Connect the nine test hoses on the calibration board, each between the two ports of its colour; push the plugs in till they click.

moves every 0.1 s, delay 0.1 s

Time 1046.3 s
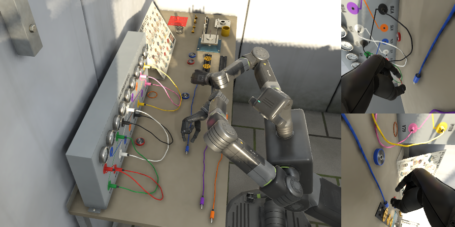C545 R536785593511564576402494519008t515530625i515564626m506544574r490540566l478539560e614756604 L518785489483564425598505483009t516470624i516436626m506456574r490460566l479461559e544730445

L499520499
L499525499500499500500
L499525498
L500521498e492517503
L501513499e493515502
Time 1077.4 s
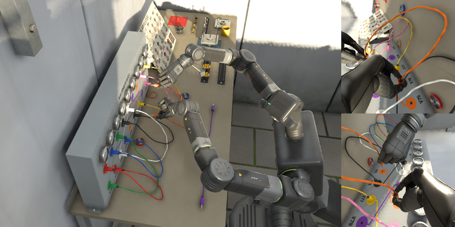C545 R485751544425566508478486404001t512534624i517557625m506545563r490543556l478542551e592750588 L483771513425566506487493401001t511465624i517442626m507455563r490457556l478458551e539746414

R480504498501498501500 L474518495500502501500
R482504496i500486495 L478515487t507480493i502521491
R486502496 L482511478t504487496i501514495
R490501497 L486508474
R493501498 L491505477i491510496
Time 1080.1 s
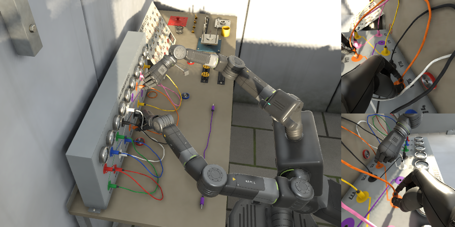C545 R468753544424565503484486402003t514533625i516558626m507545563r490543556l478542551e577750576 L461782505425566507484493402003t513466625i516442626m507455563r490457556l478458551e536757416

R491500501t501516495i503484494 L490500498t503482494i503518493
R490501501t500518494i503482493 L489501498t503479493i504520492
Rt500521492i504479491 Lt503476491i504523490
Rt500524491i504477490 L495500499t504474490i504525489
R497500501t501527489i505475488 Lt503471488i502528486
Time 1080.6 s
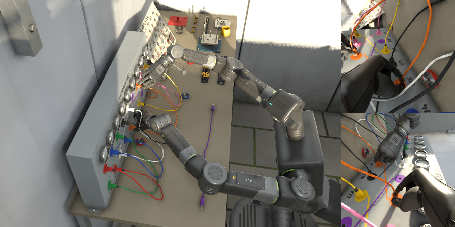C545 R465753545425566502485486402002t515533625i516557625m507545563r490543556l478542551e574750572 L458782506425565508484493402002t515466625i519442626m507455563r490457556l478458551e536759419

Rt501529487i505472486 Lt503470487i503529485
Rt501529488 L496500497i505529486
Ri505472486
hold
R496501501t502534484i506467482 L494500497t505465483i507534481
R493501502t502535483i506466481 L491500496t505464482i507535480
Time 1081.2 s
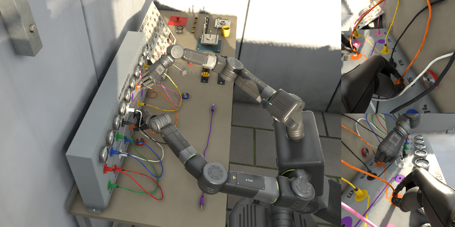C545 R465753545425566503484486402002t515534624i517557625m507545563r490543556l478542551e574751572 L459782506425566508484493402002t515466625i516443626m507455563r490457556l478458551e536759419

R490502503t502536482i506466480 L488500496t505463482
R487503504t502535483 L485501495
R485504505t504536482 L483502495i507536480
R483505506 L481503494
R483505506 L480504494
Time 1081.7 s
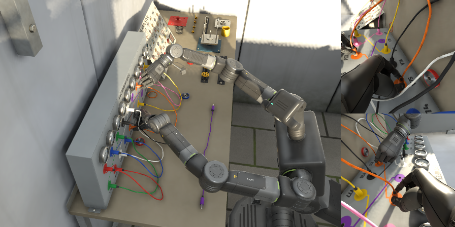C545 R465752545425566502485486402001t516535624i517558626m506545563r490543556l478542551e571751569 L458781506425566508483493402001t516465624i517443626m507455563r490457556l478458551e536760422

hold
hold
hold
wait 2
R490504504t500518493i502480492 L487503494t502467484i506533482m500500501r500500501
R492503503t499500500i500499500 L489502495t500482493i503519492m499500503r501502503l501502503
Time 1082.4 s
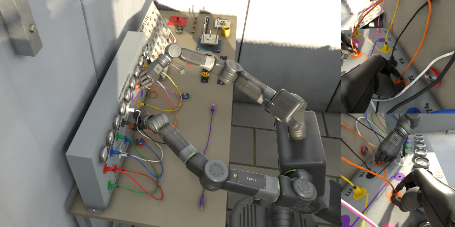C545 R463752545424565502486486402001t518536624i517559626m506545563r490543556l478542551e570751567 L456781506425565509483493402001t517464624i516442626m507455563r490457556l478458551e536760423

R495501502500501500500t500499500i500501500 L493500496500499500500t499499499i500501498m499501508r500502505l501502506
R501499500t499498500i500501500 L499498497t498506500i498495499m500501510r500502508l501502507
R510496498500500499500t499499500i500501500 L508493497501500500500t497507500i498495499m500502506l500501503
R521493497t500498500i500502500 L521486495t498507501i498497500m500501504r500500504l500500502e501487477
R536490496500501500500t500497499i500503499e529496530 L535479490500501501500t499503500m500500502r500500502l500500502e502481468
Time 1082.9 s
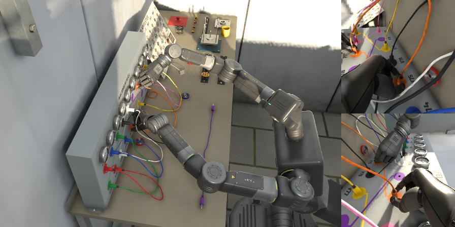C545 R463752546424565502485486402005t518533624i517561626m506545563r490543556l478542550e572751571 L456781505425565508483493402007t516468624i516437625m506457572r490460564l479460558e536759420

R550488496500502501500 L546475485t500500501i499500500e505477462
R554492497500505500500t498498500m500499504r500498504l500499503 L553477482500498500500t500499500i500501500
R551497497500507498500i499501500m500498507 L555480481500495499500l500501500
R544499496500510496500t498500501i499500500m500499509r500498507l501498506 L556482483500491497500
R539500495500513494500t498500501r500500504l500499504 L555482485499487495500
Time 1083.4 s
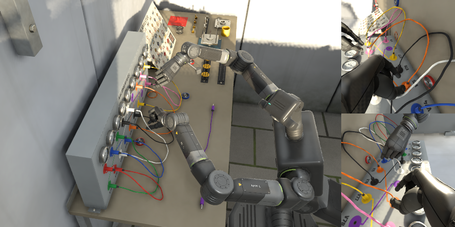C545 R484749545424565507479486403009t517530624i517564625m507543566r490541559l478541553e591749587 L477771499424564507485494401009t515470625i515436625m507457574r490460566l478461559e539748402

R535500496501516493500i499499500m500501504r500500504l500500503e526485508 L552482484499484494500e515469490
R533502497501518493500t499500500r500500502l500500502 L546485480499482495500e516469493
R532506498502519494500m500500502r500500502 L537489472499480496500
R532510498502520494500r500500502 L528493466498479496500
R531514499503521494500l500500501 L521496462498479497500
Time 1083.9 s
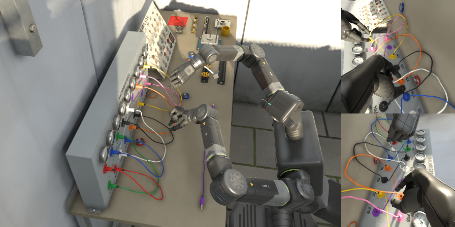C545 R502751544435571527453491412009t515530624i515564625m507544573r490541564l478540558e604743592 L500764489429569487511492401009t515470624i515436625m507457574r490460566l478461559e546734394

R530514500503521494500r500499501 L519497461498479497500
R531514501503521494500 L518498460498479498500
R531514501503521495500l501499501e502496499 L518498460497478498500
R531515501503521495500e499496498 L517499460497478498500
R529516501503521496500 L517501461498479499500
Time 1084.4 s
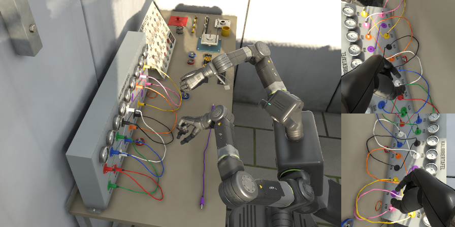C545 R517758546455574550426500433008t515530624i515564625m507543574r490540566l478540559e609740592 L510763469441571461544488411009t515470624i515436625m507457574r490460566l478461559e552728388

R529517501503521498500 L516506461499479501500e511491489
R528518501504521500500e491500497 L516511462499479503500e510493490
R528520501504521502500 L516516463500479505500
R527522501504521503500 L516520464500479506500
R526521501504520504500 L515521465500479507500
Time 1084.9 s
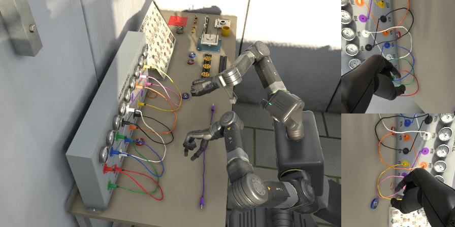C545 R532767547477572565407504463008t515530624i515564625m507543574r490540566l479539559e607739591 L518767450456569442572489432009t515470624i515436625m507457574r490460566l478461559e557724383

R526521501504520504500 L515521465500479507500
R527521502503520504500e487489486 L515522465500479507500
R527522502503521504500e485487485 L515522465500479506500e500501498
R525521502503520503500e482489484 L514521466500480506500e505494501
R523519502503519503500e481490483 L513518468500482506500e506492502
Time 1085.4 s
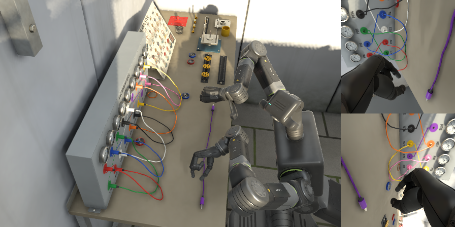C545 R545778549496567574400499496008t515530624i515564625m507543574r490540566l479539559e601735586 L525778433471565430592499461009t515470624i515436625m507457574r490460566l478461559e557725380

R518515502503515502500e486489484 L511514475500486505500e505493503
R513509501502510502500e491490487 L508510483500490503500e503496503
R507504500501505501500e496494493
L502501497
hold
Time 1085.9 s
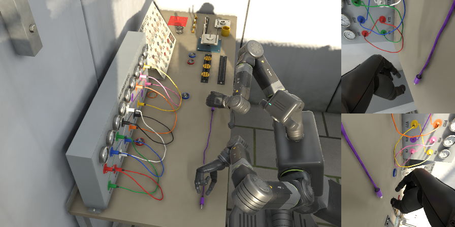C545 R553784550510564576402495517008t515530624i515564625m507543574r490540566l479539559e596730580 L530785422482564425598506481009t515470624i515436625m507457574r490460566l478461559e560722381

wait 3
R501499500
R501500500
hold
R501500500
hold
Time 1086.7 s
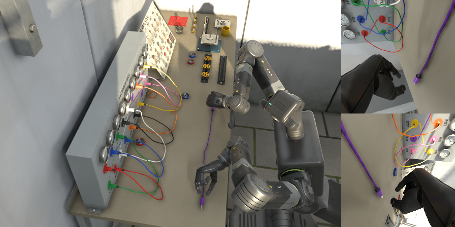C545 R553785550510564576402495518008t515530624i515564625m507543574r490540566l479539559e596730580 L530785422482564425598505481009t515470624i515436625m507457574r490460566l478461559e560722381

hold
R501504500 L501504500500499500500
R501511500e497498496 L501510500
R500520499e493497492 L501519499
R500524499e489500492 L501525499
R501524499e487506495 L501525499501500500500
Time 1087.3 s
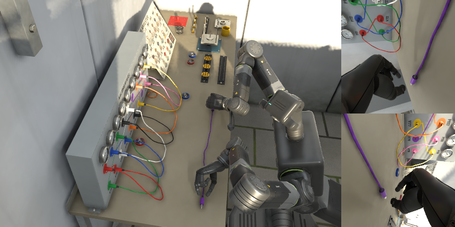C545 R553789550510564576402495518008t515530624i515564625m507543574r490540566l479539559e595730579 L530788422483564425598505482009t515470624i515436625m507457574r490460566l478461559e558724382

R501520500 L501520500e493503510
R501513500 L501513500e499496510
R501506499 L501506500e502493509
L501502500e501497504
R501501500 Le500499502
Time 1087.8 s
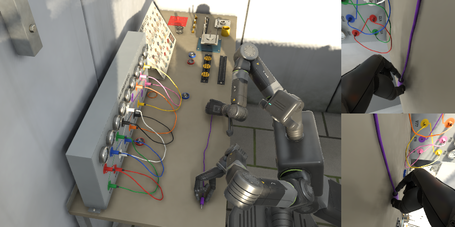C545 R553797550510564576402495517008t514530624i515564625m507543574r490540566l479539559e590732577 L530797421483564425598505482009t514470624i515436625m507457574r490460566l478461559e555725387

hold
Rt503499501 Lt503501500
hold
Rt502504500i500495500 Lt503496500i501505500
R501499501t502505500 L501499499t502496500
Rt502506500i500495500 L501498499i500505500
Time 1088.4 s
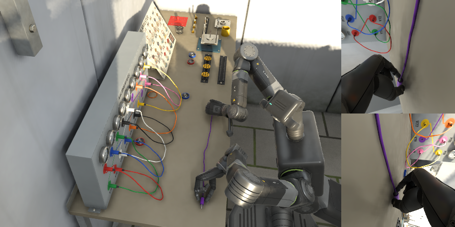C545 R553798549510564576402495517007t513531624i515563626m507543574r490540566l479539559e590732577 L530798422483564425598505482008t513470624i515437626m507457574r490460566l478461559e555724387

R501499500t502505500i501494500 Lt502496500i501506500
Rt502504499i501495499 Lt501500500i500502499
Rt503509497i502489496m500500497r500501498l500500498 Lt502494498i501507497m500500499r500500499
Rt503515494i503484493r500500497 Lt502489496i502512495m500500497r500500497l501499497
Rt503516494m500500497l501500497 Lt502491498i501508498
